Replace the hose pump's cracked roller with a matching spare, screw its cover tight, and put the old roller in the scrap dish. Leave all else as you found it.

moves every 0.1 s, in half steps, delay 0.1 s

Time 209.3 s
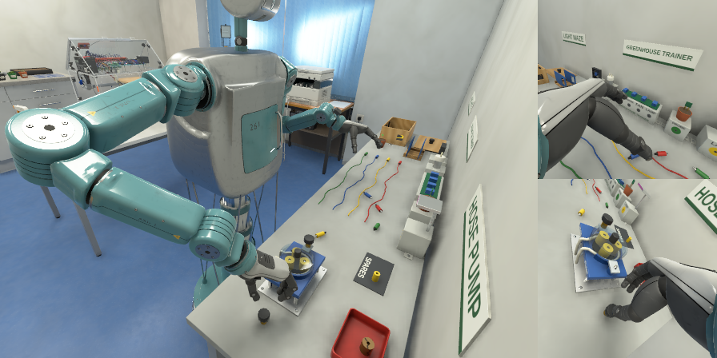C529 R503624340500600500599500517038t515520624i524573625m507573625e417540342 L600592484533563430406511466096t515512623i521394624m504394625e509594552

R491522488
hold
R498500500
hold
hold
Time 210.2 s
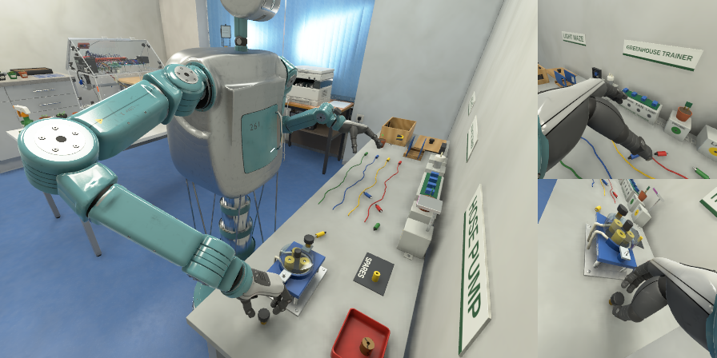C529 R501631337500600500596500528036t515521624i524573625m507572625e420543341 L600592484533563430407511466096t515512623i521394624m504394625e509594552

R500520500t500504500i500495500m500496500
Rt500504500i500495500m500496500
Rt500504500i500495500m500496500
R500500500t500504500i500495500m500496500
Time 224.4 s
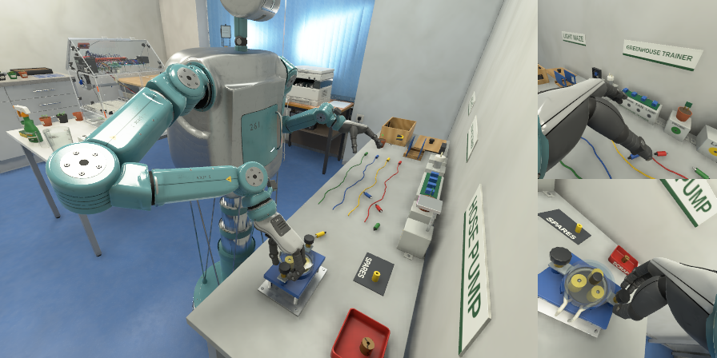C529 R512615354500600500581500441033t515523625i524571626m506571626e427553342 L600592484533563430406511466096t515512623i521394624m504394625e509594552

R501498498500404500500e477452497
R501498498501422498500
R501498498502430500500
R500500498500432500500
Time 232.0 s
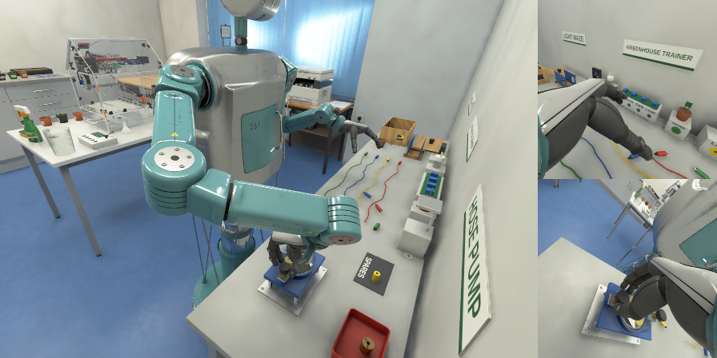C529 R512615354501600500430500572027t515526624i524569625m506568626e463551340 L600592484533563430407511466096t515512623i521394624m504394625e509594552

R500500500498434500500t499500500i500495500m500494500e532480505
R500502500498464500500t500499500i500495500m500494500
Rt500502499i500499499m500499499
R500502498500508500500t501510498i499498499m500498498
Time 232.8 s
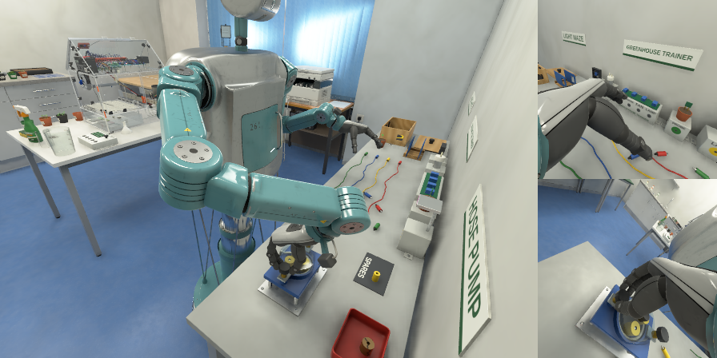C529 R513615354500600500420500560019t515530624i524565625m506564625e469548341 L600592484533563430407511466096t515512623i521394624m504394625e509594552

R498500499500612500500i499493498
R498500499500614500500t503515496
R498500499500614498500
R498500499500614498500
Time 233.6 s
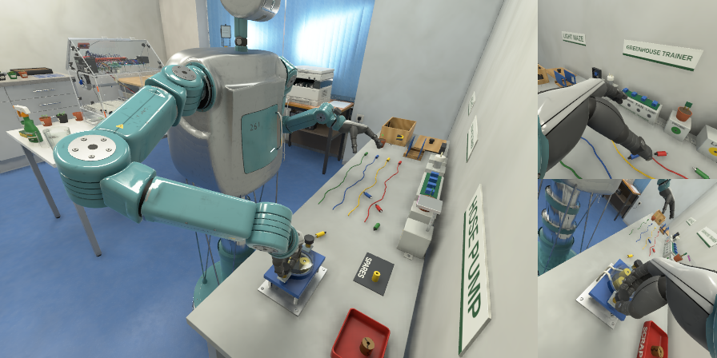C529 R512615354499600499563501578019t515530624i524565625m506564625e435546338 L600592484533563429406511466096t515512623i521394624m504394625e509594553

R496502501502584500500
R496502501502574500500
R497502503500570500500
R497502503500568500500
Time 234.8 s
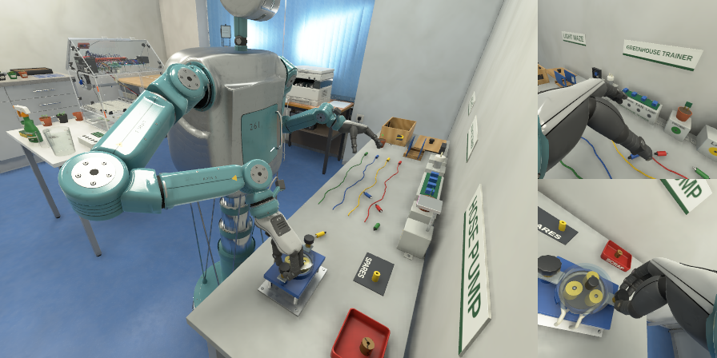C529 R512615354500600500555500417019t516530624i524565625m506563625e430557342 L600592484533563430407511466096t515512623i521394624m504394625e509594552

R500500502498530500500t500499500i500502500m500502500
Rt501499500i500502500m500502500
R500500500500502500500t501498500i500503500m500502500
Rt501495500i500505500m500505500
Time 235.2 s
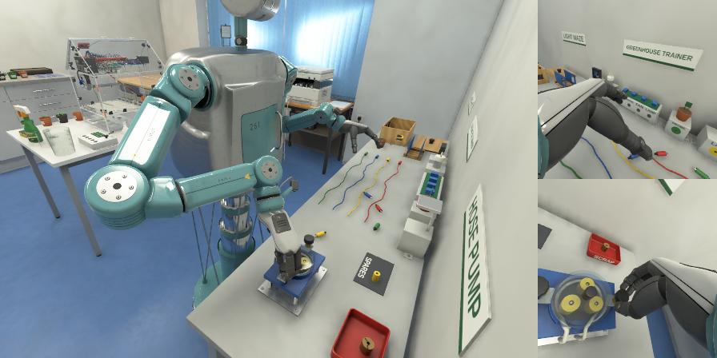C529 R512615354500600499538499408024t516528624i524567625m506566625e437564344 L600592484533563430407511466096t515512623i521394624m504394625e509594552

R500500500t500495500i500504500
Rt499497500i500501500
hold
R500500500500490500500
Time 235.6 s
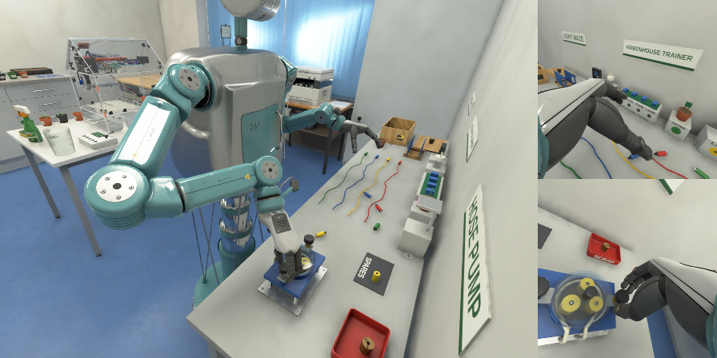C529 R512615354500600500538500408032t516523624i524571625m507571626e437564344 L600592484533563430407511466096t515512623i521394624m504394625e509594552

R500500500500476500500
R500500500500446500500
R500502500500414500500
R500500500500394500500
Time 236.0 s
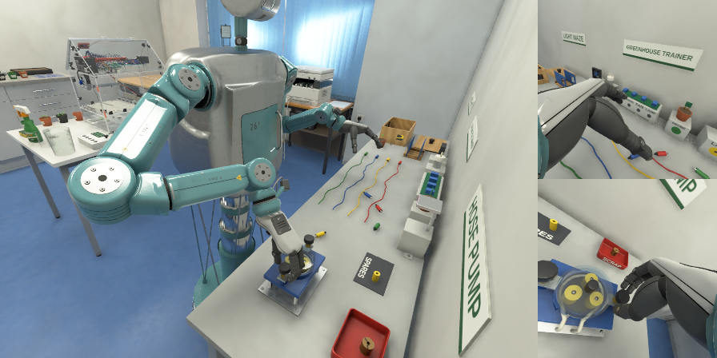C529 R512615354500600500562500421032t515523624i524570625m507571626e432560343 L600592484533563430406511466096t515512623i521394624m504394625e509594552

R498500500500386502500
R500498498502396500500e468434494
R501498498501416498500
R502498500501428498500i500501500
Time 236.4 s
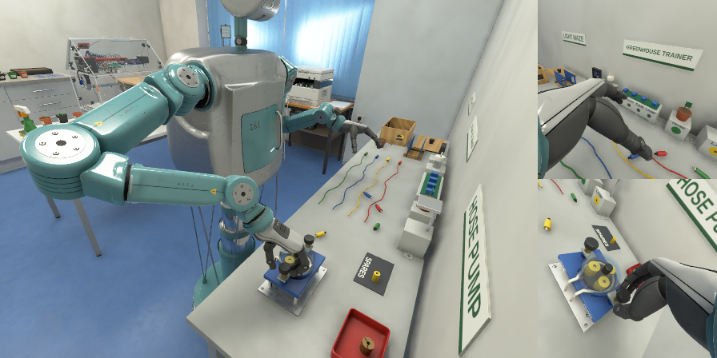C529 R512616354499600500599501485032t515523624i523570625m507571626e421546342 L600592484533563430407511466096t515512623i521394624m504394625e509594552

R500500498500432500500i500501500e511484493
R500498498500430500500
R501498498500430500500
R500500500500426500500
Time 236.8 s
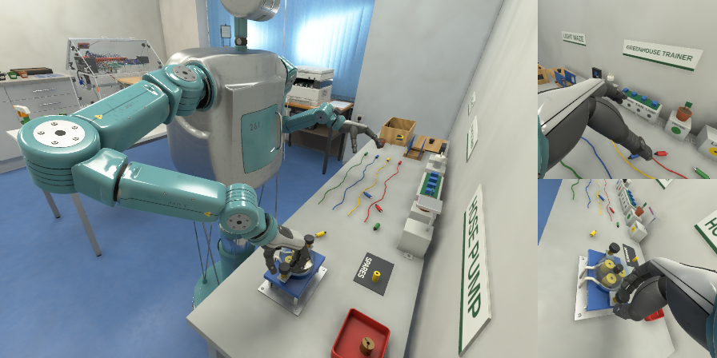C529 R512615354500600499594501534033t515523624i524571625m507571626e423542340 L600592484533563430407511466096t515512623i521394624m504394625e509594552

R502500501500412500500
R503500503500398500500
R503500503502390500500
R500500502500388500500
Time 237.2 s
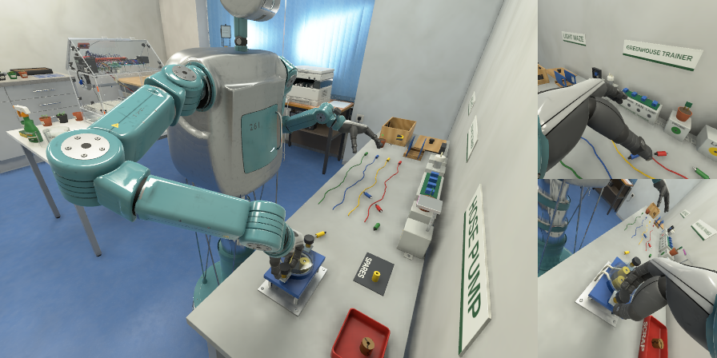C529 R512615354500600499554500584033t515523624i524571625m507571626e432546339 L600592484533563430407511466096t515512623i521394624m504394625e509594552

R500500500500386500500
R500500500498386500500e604512505
R502500500499386502500
R502500500496386501500t500503500i500498500m500497500
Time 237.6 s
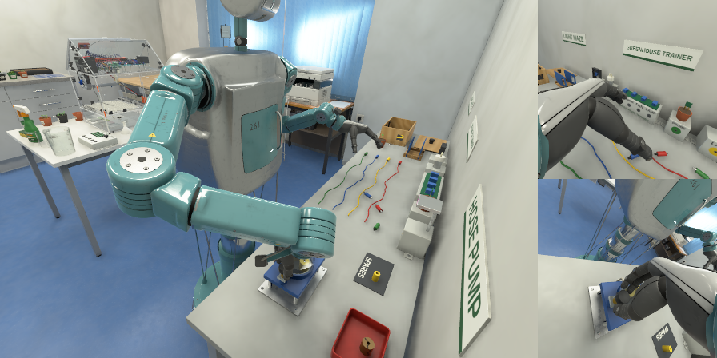C529 R512615354501600501476500597033t515523624i524571625m507571626e452551339 L600592484533563430407511466096t515512623i521394624m504394625e509594552

R500502500496386501500t500505500i500496500m500494500e576496514
R500502500496392501500t500505500i500496500e563484511
R500500500498416500500t500505500i500496500m500494500e545478508
R500500500498446500500t500502500i500496500m500494500
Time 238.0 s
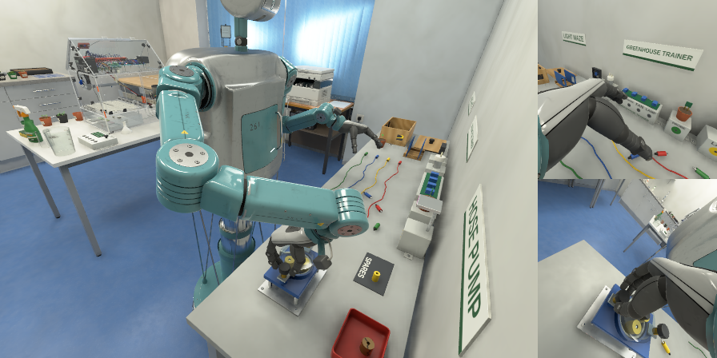C529 R513615354501600500415501552024t515527625i524567625m506566626e468550341 L600592484533563430407511466096t515512623i521394624m504394625e509594552

R498500500500474500500t500499500i500496500m500499500
R500500498500494500500t500503499i500499500m500498499
R500500498500514500500t500510497i500498499m500496497
R500502500500536500500t501516496i499495499m500493497
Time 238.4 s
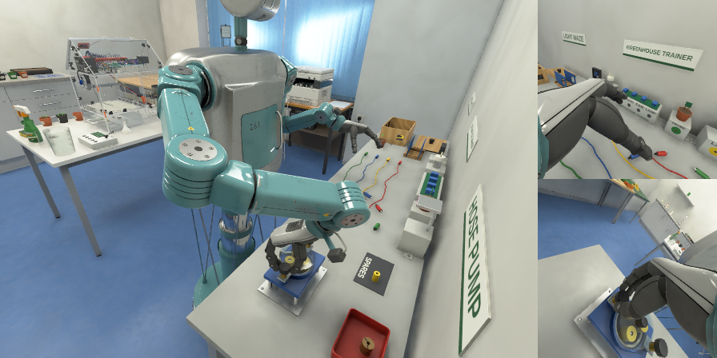C529 R512615354501600500407500538022t516527624i524565626m506564626e471548342 L600592484533563430407511466096t515512623i521394624m504394625e509594552

R500502498500568500500t501517495i499494498m500491496
R500500498500596500500t502513497m499493498e454502487
R498500499500610500500t502514496m499492497
R498500499500614500500t503515496i499494498m499491497
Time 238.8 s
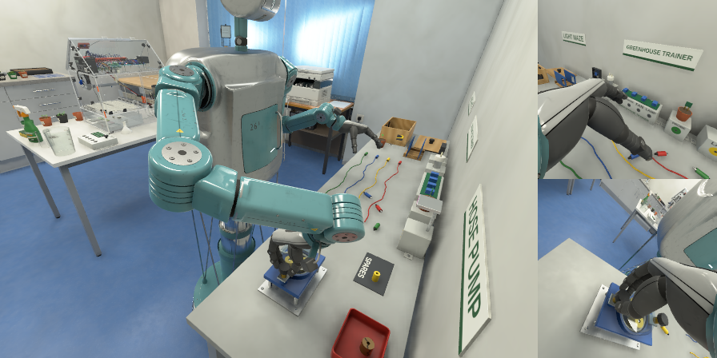C529 R513615354500600499439501580020t515529624i524565625m506564625e465549340 L600592484533563430406511466096t515512623i521394624m504394625e509594552

R498500499502614500500
R498500499502614500500
R498500499500614500500
R498500499500614500500
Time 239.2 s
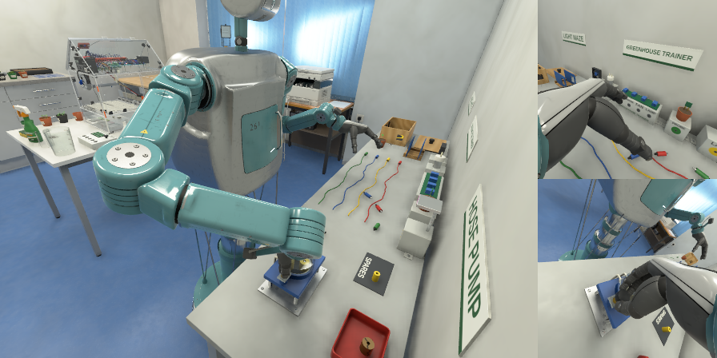C529 R512615354500600499516501599019t515530624i524565625m506563626e448549338 L600592484533563429406511466096t515512623i521394624m504394625e509594553

R496500501500610498500
R496502499500604498500
R496502501501592498500
R496502501501580498500
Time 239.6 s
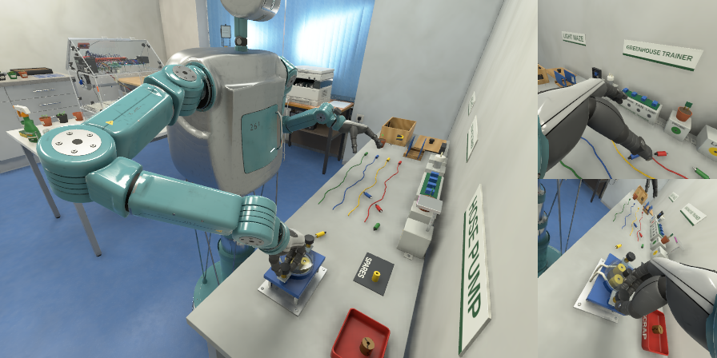C529 R512615353499600499580501560019t515530624i524565625m506564626e429545339 L600592484533563429406511466096t515512623i521394624m504394625e509594553

R496502501502572500500
R497502503500568500500
R497502503500568500500
R499502502500570500500e489518507
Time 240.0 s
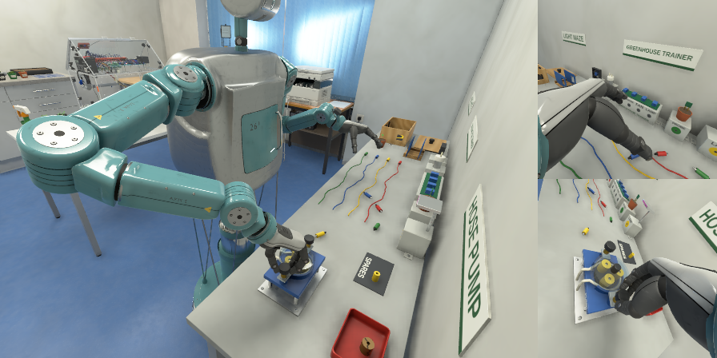C529 R512615354499600499599501512019t515530624i524565625m506564626e422542341 L600592484533563430407511466096t515512623i521394624m504394625e509594552

R499502502500578500500
R499502504500594500500e514548505
R499502502500608498500
R499502502500614498500
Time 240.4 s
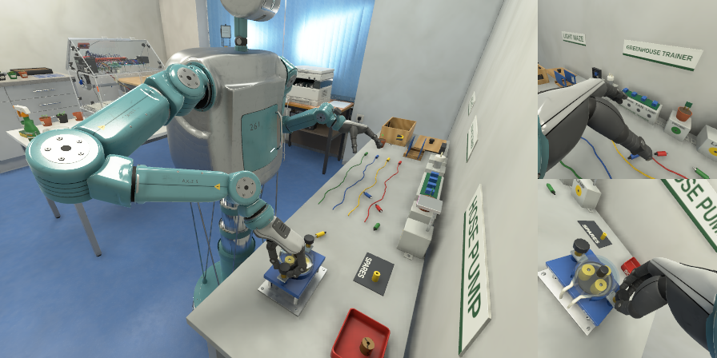C529 R512615354499600500588501453019t516530624i524565625m506564626e422548342 L600592484533563430407511466096t515512623i521394624m504394625e509594552

R500500502500604498500t501509498i499496499m500495498
R500500502498576500500t500502500i500499500m500499500
R500500502498546500500t500499500i500501500m500501500
Rt500499500i500502500m500502500
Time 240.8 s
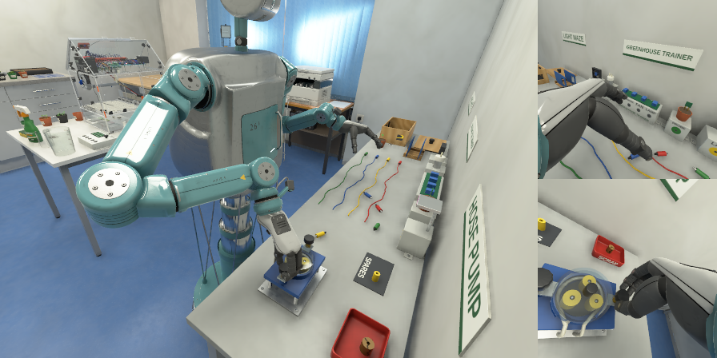C529 R512615354500600500543500410021t515529625i524566625m506564626e434562344 L600592484533563430407511466096t515512623i521394624m504394625e509594552

R498500500500506500500t500498500i500502500m500502500
Rt500498500i500503500m500502500
Rt500495500i500505500m500505500
hold
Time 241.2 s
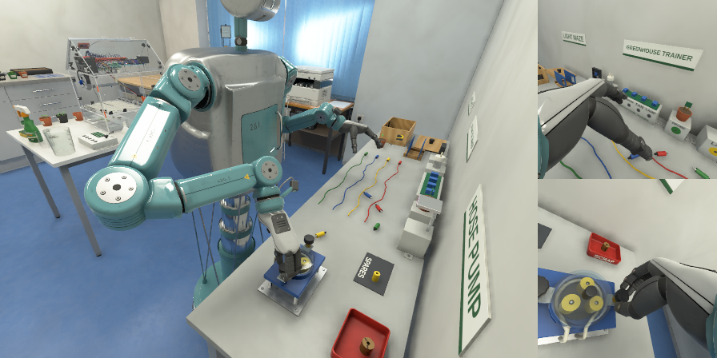C529 R512615354500600500538500408026t515527624i524569625m506567626e436564344 L600592484533563430407511466096t515512623i521394624m504394625e509594552

Ri500501500m500503499
R502500500500498500500
R502500500500486500500
R502500500500468500500
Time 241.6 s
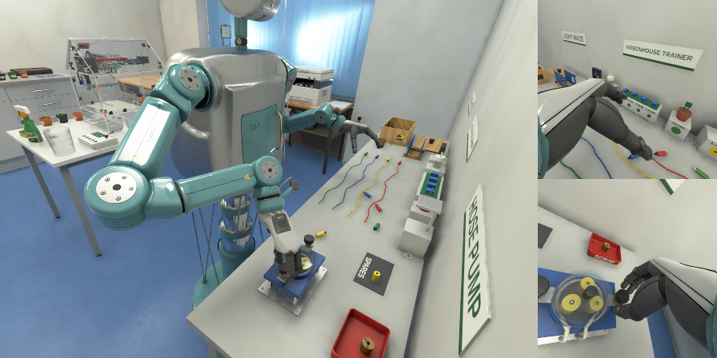C529 R512615354500600500540500408032t515523624i524571625m506571625e436564344 L600592484533563430407511466096t515512623i521394624m504394625e509594552

R500502500500436500500
R500502500500406500500
R498500500500390500500
R498500500500388500500e451424493
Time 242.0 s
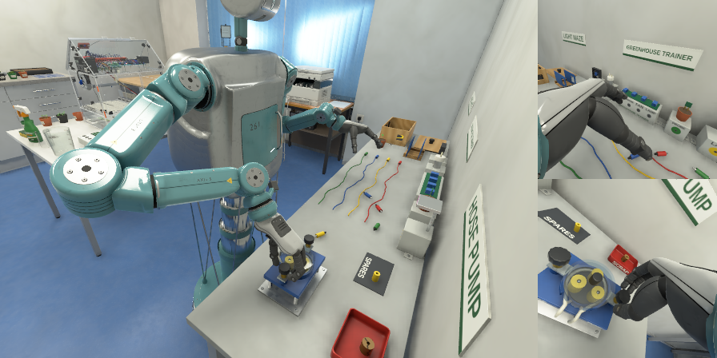C529 R512616354499600500580500440032t515523624i524571625m506571625e427556343 L600592484533563430406511466096t515512623i521394624m504394625e509594552

R500498498502402500500
R501496496501420498500e492458494
R502498501501430498500
R501498506502432500500
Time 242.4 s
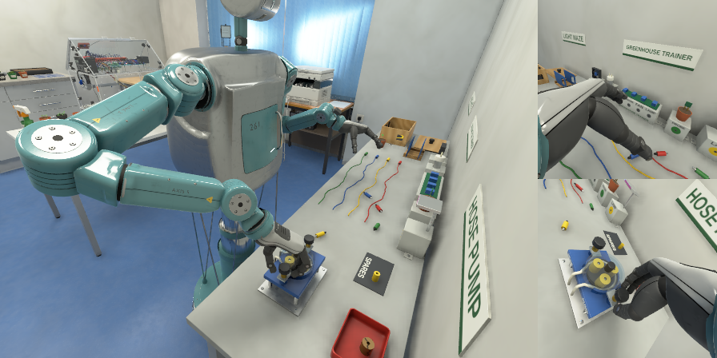C529 R512616353500600499600500501032t515523624i523571625m506571625e421544341 L600592484533563430406511466096t515512623i521394624m504394625e509594552

R501500504500430502500
R502500500500428500500
R500500500500422500500
R500500502500408500500
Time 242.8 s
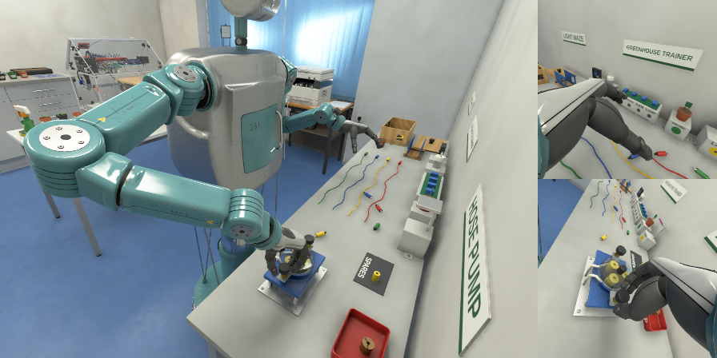C529 R512616353500600499587501549032t515523624i524570625m506571625e424543340 L600592484533563430407511466096t515512623i521394624m504394625e509594552

R500500502500396500500
R502500501500388500500e591526492
R502500500500386500500
R502500500500386500500
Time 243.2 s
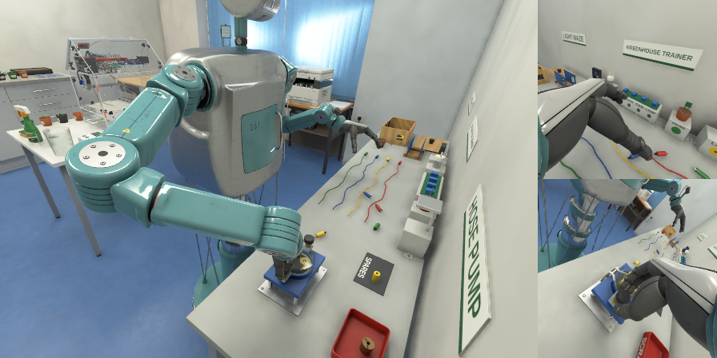C529 R512615354501600500530500595032t515523624i524571625m506571625e438549338 L600592484533563430407511466096t515512623i521394624m504394625e509594552

R500500502499386502500
R500500502496386501500e593500510
R500502500496386501500t500505500i500496500m500496500
R500500498498386500500t500506500
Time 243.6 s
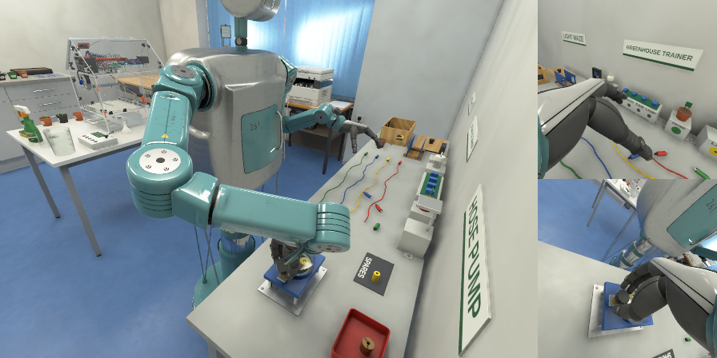C529 R512615354501600500451500587032t515523624i524570625m506571625e458551339 L600592484533563430407511466096t515512623i521394624m504394625e509594552

R502500500499398502500i500496500m500496500e559486512
R502500500498426500500t500505500i500496500m500495500e541474507
R500500500498456500500t500499500i500496500
R498502500498480500500i500501500m500495500e510482500
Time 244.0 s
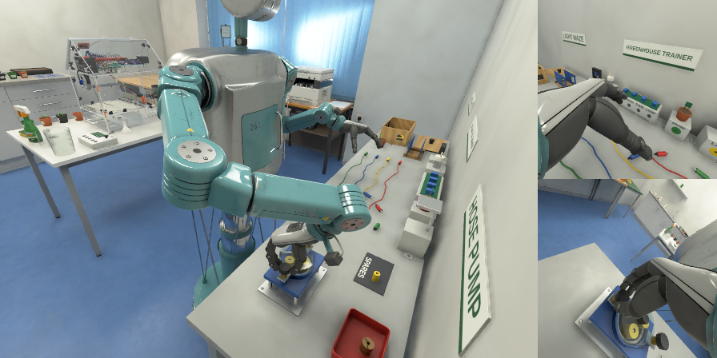C529 R513615354500600500409500541022t515528625i524566625m506565625e470549342 L600592484533563430407511466096t515512623i521394624m504394625e509594552

R500502500500500500500t500506498i499498499m500499499
R501500498500520500500t500514497i499497499m500498499
R500500498500544500500t501515496i499495499m500498498
R498502500500576500500t501511497m500496498e467502490
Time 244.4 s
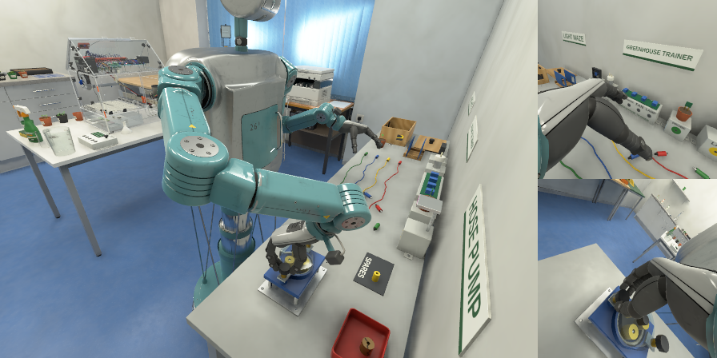C529 R513615354500600500411500545020t515530624i524566625m506565625e471547341 L600592484533563430407511466096t515512623i521394624m504394625e509594552

R498502500500602500500m500495498
R498500500500612500500t502512497i499494499
R498500500500614498500t502514496i499494498m500494498
R498500500501614498500t503516496i499493498
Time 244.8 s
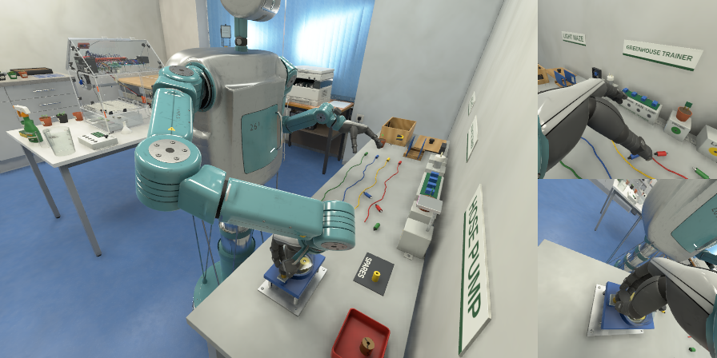C529 R513615354500600499462501593020t514529624i524565625m506564625e461547339 L600592484533563430406511466096t515512623i521394624m504394625e509594552

R498500499501614498500
R498500499502614500500
R498502500500612500500
R498502500500610500500e413470507
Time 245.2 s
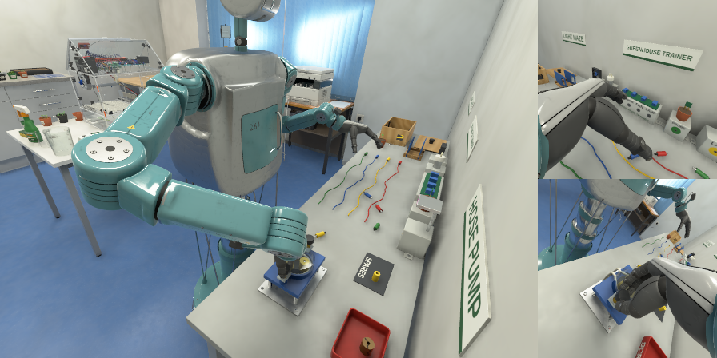C529 R512616353500600499542501591019t514530624i524565625m506565625e441547337 L600592484533563429406511466096t515512623i521394624m504394625e509594553

R498502500500604498500
R498502500500588498500
R498502500501574498500
R498502500501568498500
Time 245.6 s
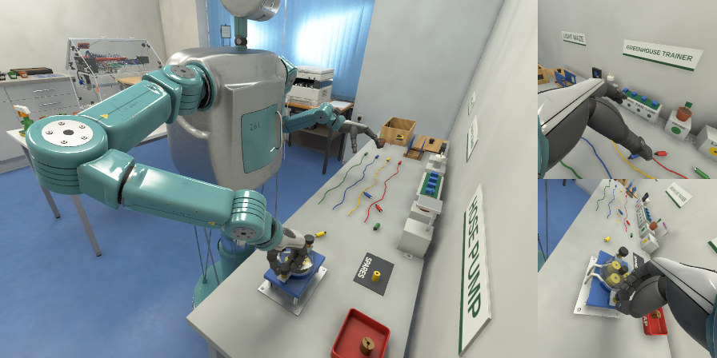C529 R512616354499600499590501543019t515531624i524565625m506565625e426541339 L600592484533563430406511466096t515512623i521394624m504394625e509594552

R499502502502566500500
R499502502500566500500e487514507
R500502502500568500500
R500502502500580500500e501536506
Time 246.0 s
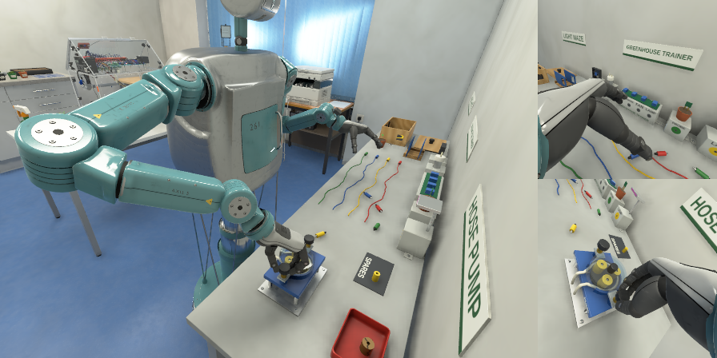C529 R512616354500600499600500497019t514531624i524565625m506565625e421541341 L600592484533563430407511466096t515512623i521394624m504394625e509594552

R500502502500596500500t504514496i499492498m500493498
R500502502500610498500
R502502500500614498500
R500502502500600500500t502507498i499496499m500496499
